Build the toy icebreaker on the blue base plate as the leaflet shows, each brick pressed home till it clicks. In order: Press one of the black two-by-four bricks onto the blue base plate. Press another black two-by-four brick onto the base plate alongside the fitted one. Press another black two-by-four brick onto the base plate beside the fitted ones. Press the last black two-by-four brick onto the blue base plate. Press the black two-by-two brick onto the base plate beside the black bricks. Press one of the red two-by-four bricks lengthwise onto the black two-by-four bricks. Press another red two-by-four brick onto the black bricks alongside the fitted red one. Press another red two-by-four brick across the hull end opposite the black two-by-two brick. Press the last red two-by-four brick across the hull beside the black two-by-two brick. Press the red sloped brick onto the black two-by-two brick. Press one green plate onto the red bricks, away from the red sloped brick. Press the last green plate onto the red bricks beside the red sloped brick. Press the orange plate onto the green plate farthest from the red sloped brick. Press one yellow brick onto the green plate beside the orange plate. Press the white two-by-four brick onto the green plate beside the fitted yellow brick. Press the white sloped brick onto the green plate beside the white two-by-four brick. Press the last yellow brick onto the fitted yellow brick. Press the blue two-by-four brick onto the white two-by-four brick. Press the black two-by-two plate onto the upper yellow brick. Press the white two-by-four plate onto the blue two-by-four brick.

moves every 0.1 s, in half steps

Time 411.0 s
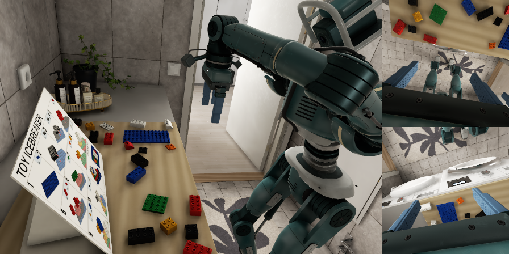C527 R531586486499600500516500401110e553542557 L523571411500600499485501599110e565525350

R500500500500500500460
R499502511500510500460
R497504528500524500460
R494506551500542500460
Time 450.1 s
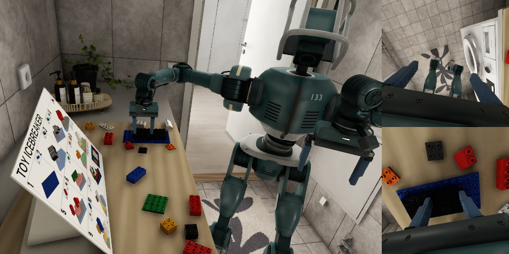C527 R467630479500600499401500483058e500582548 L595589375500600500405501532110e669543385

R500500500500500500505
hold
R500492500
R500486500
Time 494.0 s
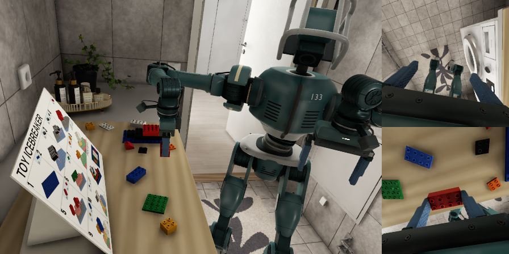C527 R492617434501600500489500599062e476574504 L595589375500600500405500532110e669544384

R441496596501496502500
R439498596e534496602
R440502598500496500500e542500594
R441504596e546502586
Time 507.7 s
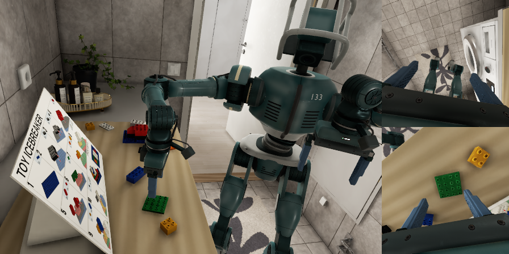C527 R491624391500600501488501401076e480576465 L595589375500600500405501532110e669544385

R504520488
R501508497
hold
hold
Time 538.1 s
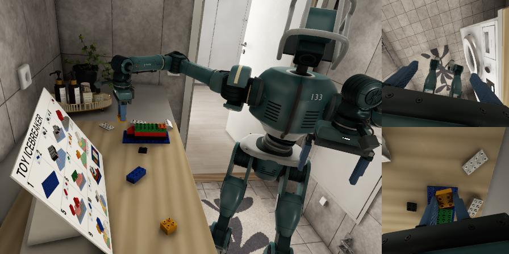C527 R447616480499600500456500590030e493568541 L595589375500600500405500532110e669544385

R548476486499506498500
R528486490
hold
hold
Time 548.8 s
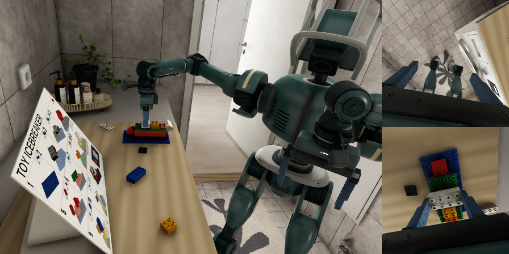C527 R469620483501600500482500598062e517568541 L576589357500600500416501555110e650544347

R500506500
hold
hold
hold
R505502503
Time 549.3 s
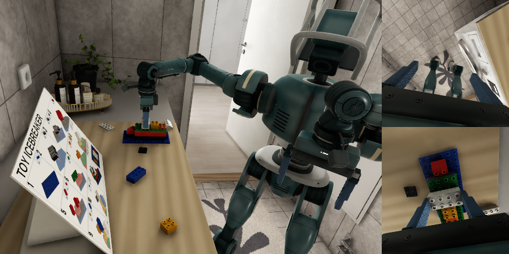C527 R469621483500600499483501599062e517568541 L576589357500600500416500555110e650544347

R511504503
R509504503
R504504501
R500506500
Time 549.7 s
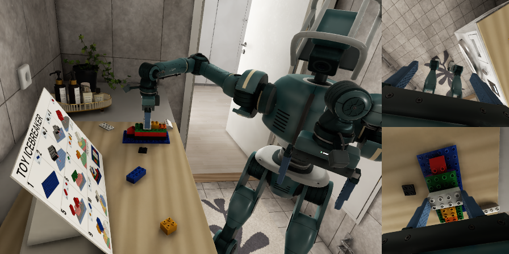C527 R470622483500600499483501599062e518568542 L576589357500600500416500555110e650544347

R500506500
R500510500
R500516500
R500522500
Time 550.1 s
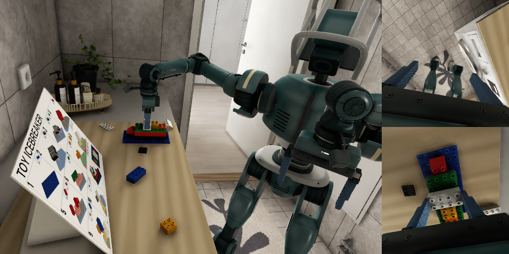C527 R470622483499600499483501599062e518568542 L576589357500600500416500555110e650544347

R500528500501498497500e497506499
R500530500e497506499
Re497504499
hold
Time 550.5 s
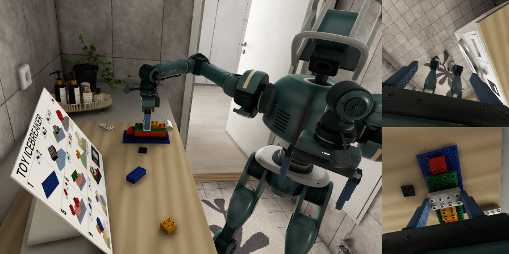C527 R470623483500600499483501598062e518568542 L576589357500600500416500555110e650544347

hold
hold
R500512500
R500502500
R500500500
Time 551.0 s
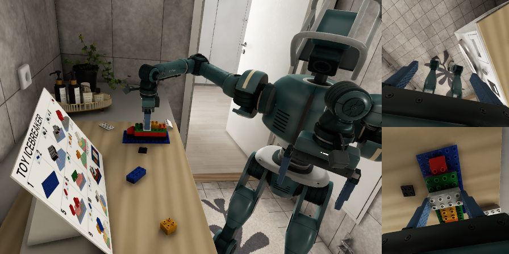C527 R470623483500600499482501598062e518568542 L576589357500600500416501555110e650544347

R500500500500500500510
R502500499500500500509
hold
R500500500
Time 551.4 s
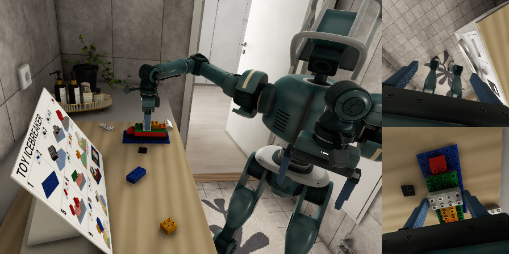C527 R470623483500600499482501598071e518568542 L576589357500600500416500555110e650544347

R500496500
R501478504
R508460510501500497511
R525460536501498496500e530500520
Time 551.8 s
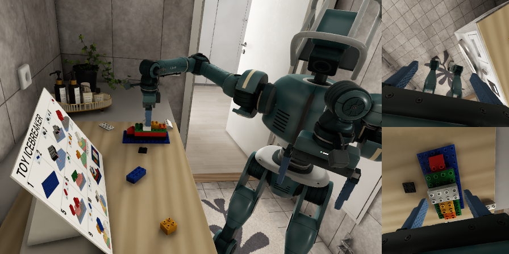C527 R472618485501600500482500598080e519568543 L576589357500600500416500555110e650544347

R542472562501496496500e556502534
R554488579500496494500
R558502586502496493500
R558516584504496492500e585500535
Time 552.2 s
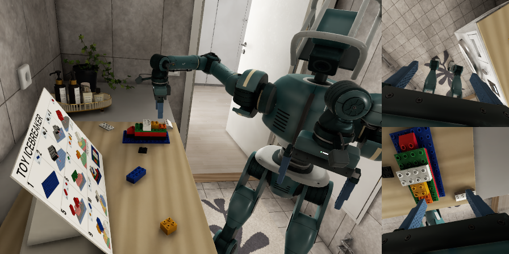C527 R482616502505600501479500598082e533567551 L576589357500600500416500555110e650544347

R554524579502496493500
R545532565502496493500
R534536552502498493500
R522538533503498495500
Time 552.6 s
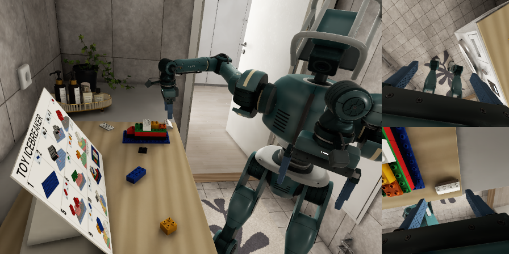C527 R491623514509600502477500597082e547568555 L576589357500600500416500555110e650544347

R513534519501498497500
R504522507
hold
hold
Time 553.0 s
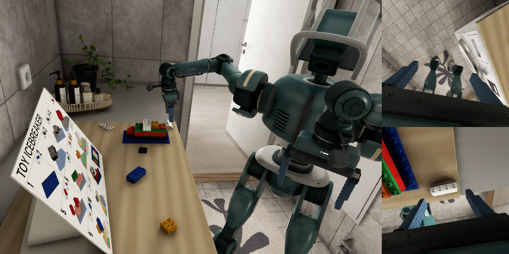C527 R492627516510599503476500597082e549568556 L576589357500600500416500555110e650544347

hold
hold
R499522498e496510499
R499542496e494516500
R499548496
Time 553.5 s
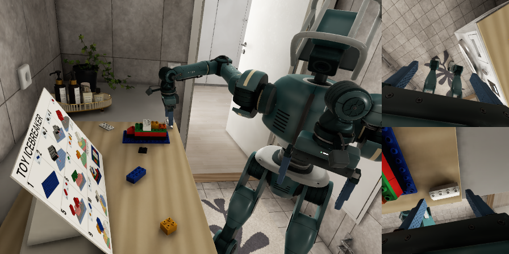C527 R491632515510599503476500597082e549570556 L576589357500600500416500555110e650544347

R500536500
R501522502
hold
hold
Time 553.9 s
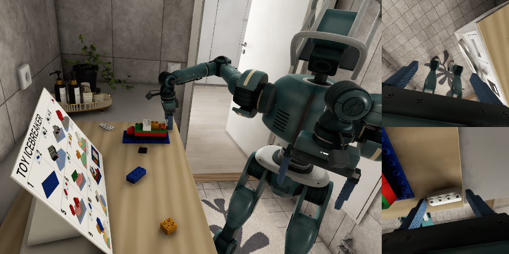C527 R491636516510599503476500597082e548570556 L576589357500600500416500555110e650544347

R499498498500500500472
hold
R500500500
hold
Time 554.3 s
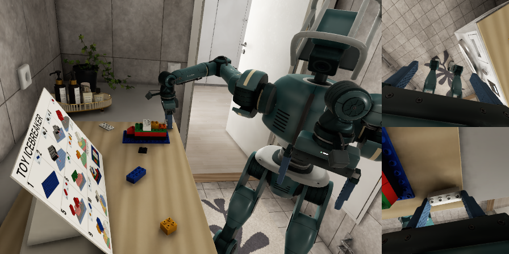C527 R491636515510599503476500597063e548570556 L576589357500600500416500555110e650544347

hold
hold
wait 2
R500484500500484500500
R497466499500466500500
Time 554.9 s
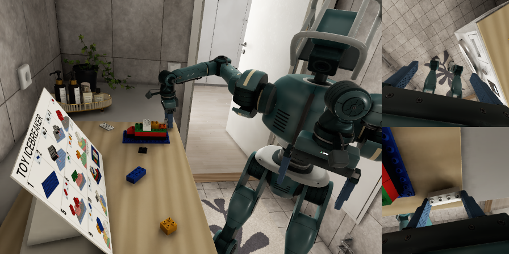C527 R491634515510599503469500595062e548570556 L576589357500600500416501555110e650544347

R494452494500448500500e493494498
R488450489499436498500e484496497
R484450484499430498500e477498495
R481452481500426500500
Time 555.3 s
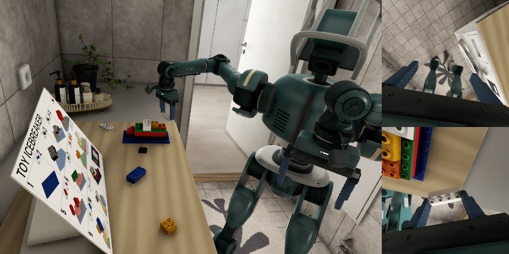C527 R489623513508599507430500571062e545569555 L576589357500600500416501555110e650544347

R477454476500426500500
R474458473500426500500
R472460472500428500500
R469462470500428500500e466478486
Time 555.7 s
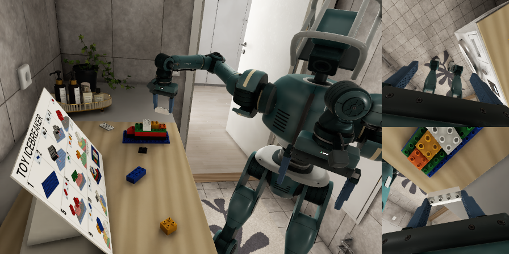C527 R483614507502599510403500526062e539567553 L576589357500600500416501555110e650544347

R468466468499428498500e465466482
R467468465499426498500e464466480
R465472463500426500500e463488483
R464476461500428500500
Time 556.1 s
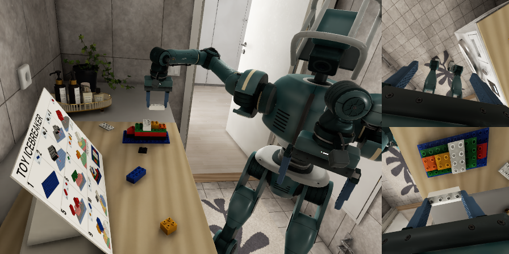C527 R477608500497599510404500473062e531561549 L576589357500600500416500555110e650544347

R461480460500426500500
R461486458500426500500
R463492458500428500500
R463498458498426501500e461516477
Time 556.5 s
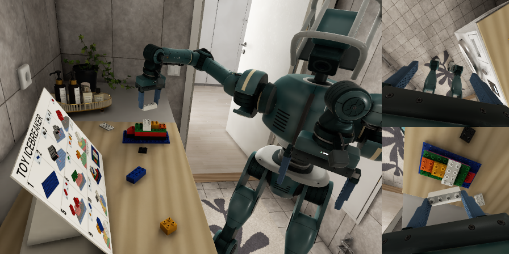C527 R470605492493599508426500433062e522563544 L576589357500600500416500555110e650544347

R463510460500426500500
R464520461500426500500
R470534468500426500500
R479544475500428500500
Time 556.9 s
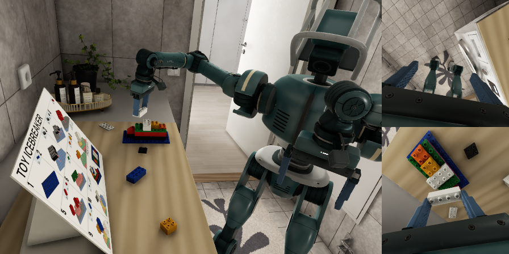C527 R462610484490599503476500403062e516565540 L576589357500600500416500555110e650544347

R486548484500432500500
R492546490500438500500
R497538497500456500500
R500530500500474500500e503504503
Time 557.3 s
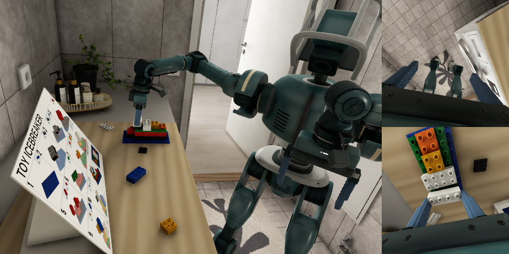C527 R461619482490599499514500401062e515565540 L576589357500600500416500555110e650544347

R500516500500488500500e501506502
Re501506502
R502500499
hold
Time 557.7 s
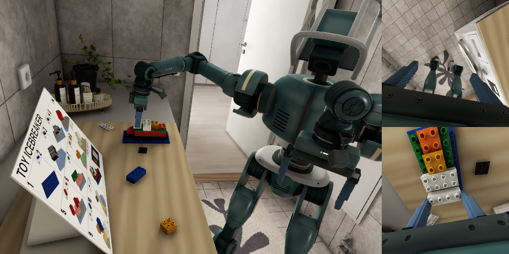C527 R461621481490599499517500402062e515566540 L576589357500600500416500555110e650544347

hold
R507502502497500499500
R511504503
R509506501
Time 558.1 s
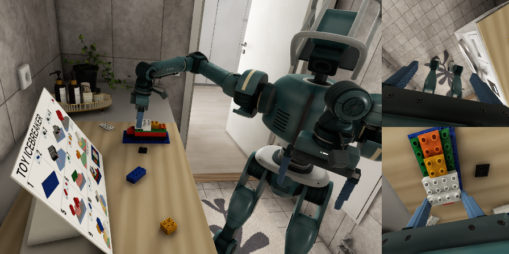C527 R462621482490599498517499402062e516566541 L576589357500600500416500555110e650544347

hold
R500506500
R500506500
R500512500
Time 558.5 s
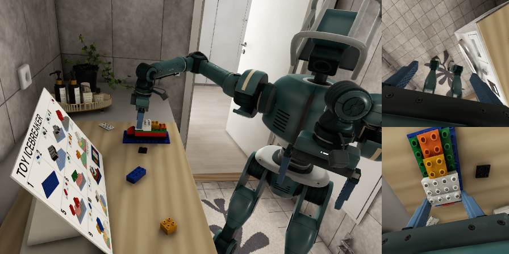C527 R462622482490599497517499402062e517566541 L576589357500600500416500555110e650544347

R500518500
R500524500499500498500
R498530501
R498530501
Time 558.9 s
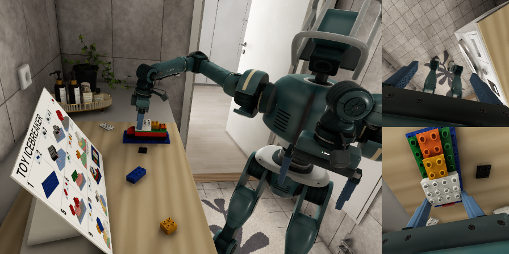C527 R462623482489599497518499402063e517566541 L576589357500600500416500555110e650544347

hold
hold
R500514500
R500502500
R500500500
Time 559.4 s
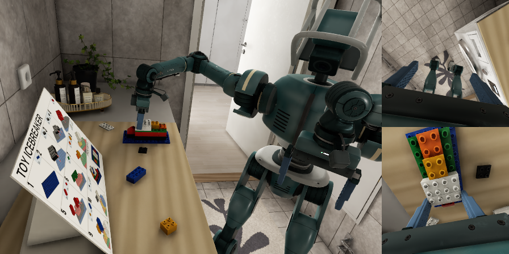C527 R462623482490599497518499402062e517566541 L576589357500600500416500555110e650544347

R500500500500500500510
R502500499500500500509
hold
R500500500
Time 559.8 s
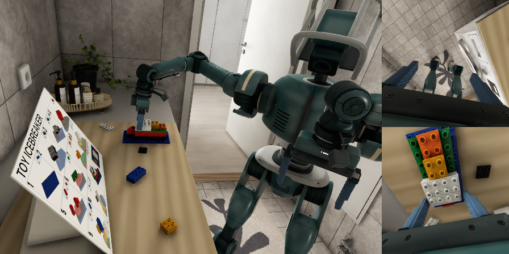C527 R463623482490599497517499402071e517566541 L576589357500600500416500555110e650544347

R500496500
R501478497
R504458488500504500479
R514456455499512498500
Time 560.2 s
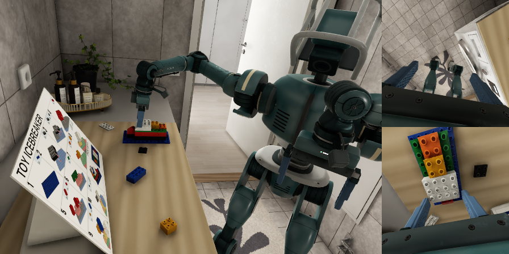C527 R463620481490599497517499401067e517565541 L576589357500600500416501555110e650544347

R525466424501520497500
R532478405501524497500
R533486398501526497500
R535492396499526496500
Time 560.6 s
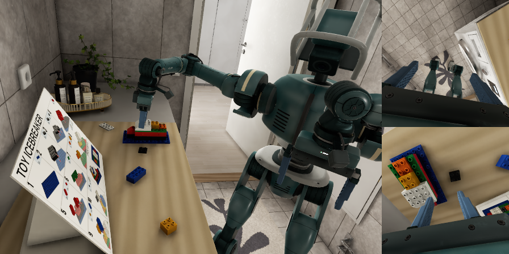C527 R468613466491600499503499400050e506568531 L576589357500600500416501555110e650544347

R533496396499526496500
R533498396499524498500
R535500397499524498500
R535502397499526498500
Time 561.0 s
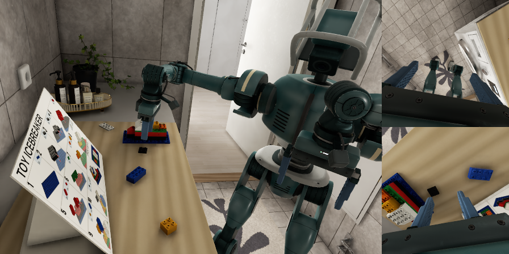C527 R476612445493600500485499401050e494575514 L576589357500600499416501555110e650544347

R535504396499526498500e458522400
R533506398499526498500
R533506398499524498500
R535508397499524496500
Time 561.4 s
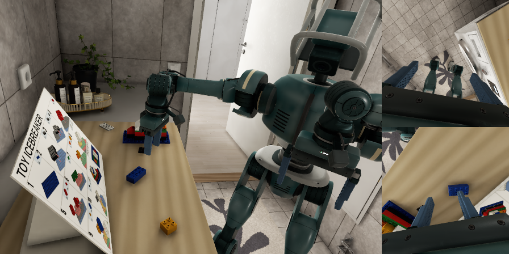C527 R483613423495600501467500406050e487579493 L576589357500600500416501555110e650544347

R535510396499526496500e490508396
R534512400497526499500e497498404
R534512400497524499500e503494408
R533514398497524499500e509484406
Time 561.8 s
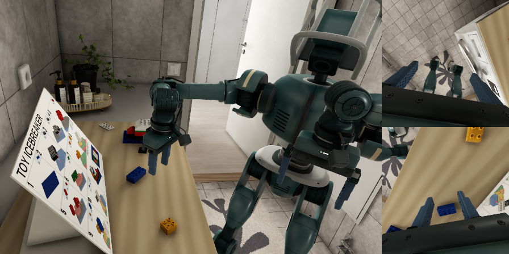C527 R492615399497600502449500414050e486580471 L576589357500600499416501555110e650544347

R533516398497524499500e515486406
R534520400497524499500
R532524407497524497500
R525528418497522499500
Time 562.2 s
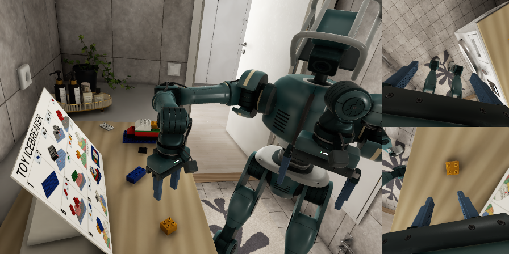C527 R499618381499600501436500423050e491578452 L576589357500600499416501555110e650544347

R522530434497518499500
R516534454497512499500
R508532474498508501500
R503520489
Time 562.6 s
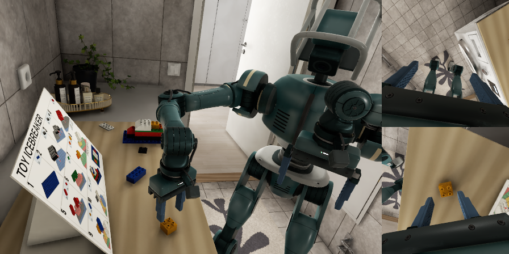C527 R503625369500600500427500431050e495581443 L576589357500600500416501555110e650544347

R501508496500502500500
hold
hold
R499520503
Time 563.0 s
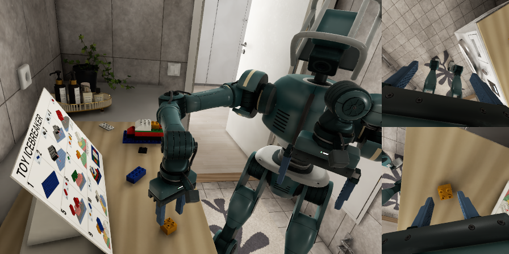C527 R503627368500600500426500432050e496581442 L576589357500600500416500555110e650544347

R499540503500502500500
R499546503
R500534500
R500520500
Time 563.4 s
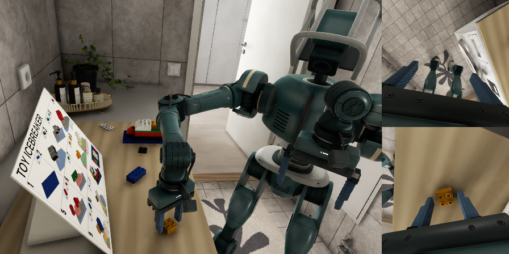C527 R503634368500600500426500433050e496585443 L576589357500600500416500555110e650544347

hold
hold
R500500500498500501472
hold
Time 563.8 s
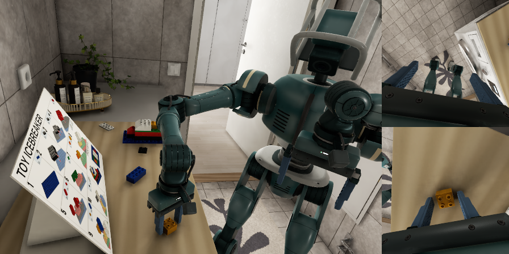C527 R503635368500600500426500433047e496585443 L576589357500600500416500555110e650544347

hold
hold
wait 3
R500498500500500500490
hold
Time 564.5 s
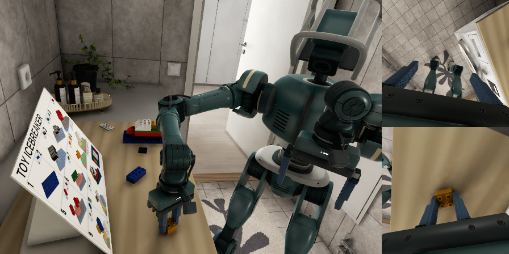C527 R503635368500600500426499433030e496585443 L576589357500600500416500555110e650544347

hold
hold
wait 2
R497478509500504500500
R496456525500506500500
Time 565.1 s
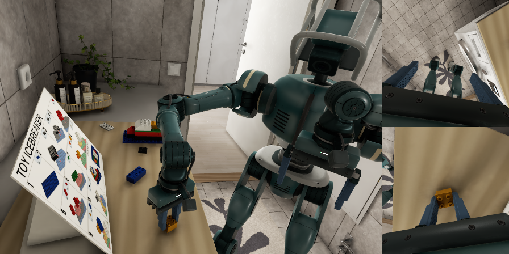C527 R503634369500600500425499434030e495585444 L576589357500600500416500555110e650544347

R490444552500508500500
R486448578501512497500
R481454595501514497500
R479462602502514499500
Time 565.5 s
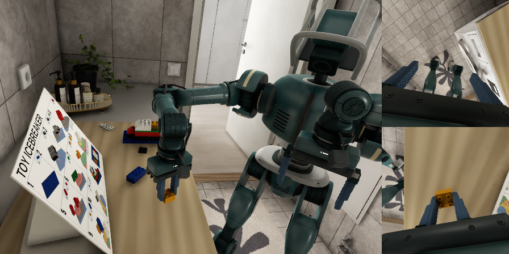C527 R499622386500600499419500441030e489581457 L576589357500600500416500555110e650544347

R480468604502514499500
R480474604502514499500
R481476606502514499500
R481478608502514499500
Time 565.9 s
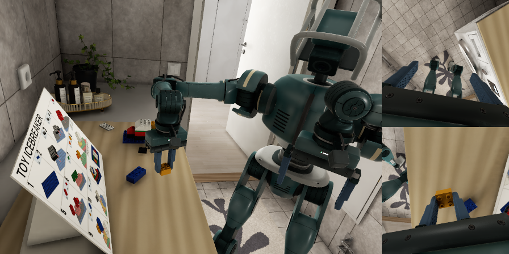C527 R495617405500600500414500448030e486579478 L576589357500600500416500555110e650544347

R481480606502514499500
R479482606500514500500
R479484606500514500500
R479486608502514499500
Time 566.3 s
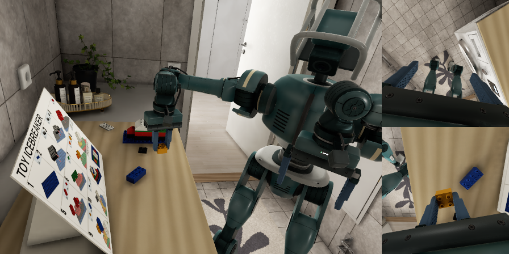C527 R490613429500600499409499458030e489576500 L576589357500600500416500555110e650544347

R481488608502514499500
R481490606502514499500
R481492606500514500500
R479492606500512500500
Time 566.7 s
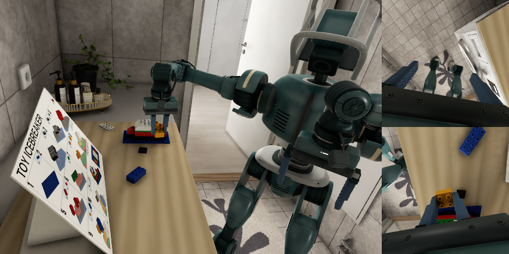C527 R485611452500600500405500468030e498573521 L576589357500600500416500555110e650544347

R479494608500512500500
R480498604502514499500e566492573
R481502601502514499500
R482504592502512499500
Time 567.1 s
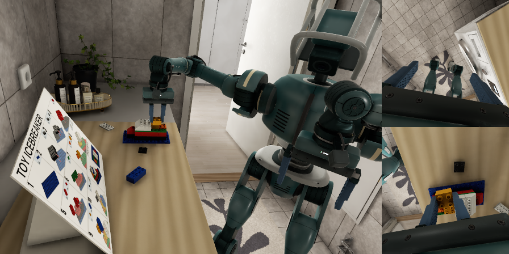C527 R481611473500600500403500477030e512570538 L576589357500600500416500555110e650544347

R484510579500510500500
R487516561500508500500
R492522539500506500500
R496522520
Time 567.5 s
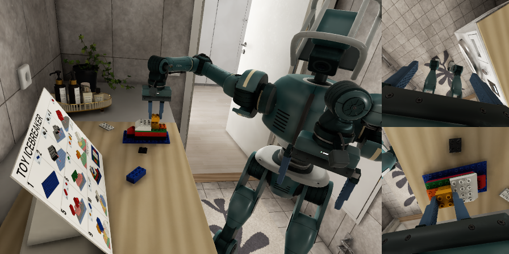C527 R478615484500600500402500482030e522569545 L576589357500600500416500555110e650544347

R499514509
hold
hold
hold
R500504500
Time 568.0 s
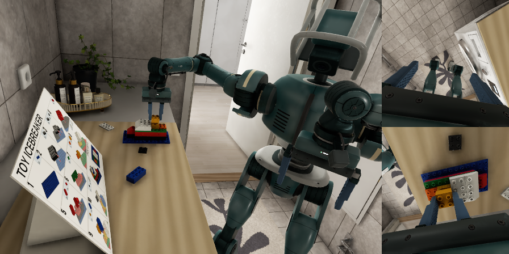C527 R478616485500600500402500482030e523568545 L576589357500600500416500555110e650544347

R500508500501502502500
R500508500
R500506500
R500510500
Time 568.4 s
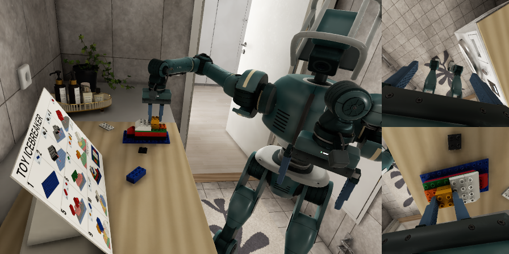C527 R478617485499600500401499483030e523568546 L576589357500600500416500555110e650544347

R500516500
R500522500499500498500
R500528500
hold
hold
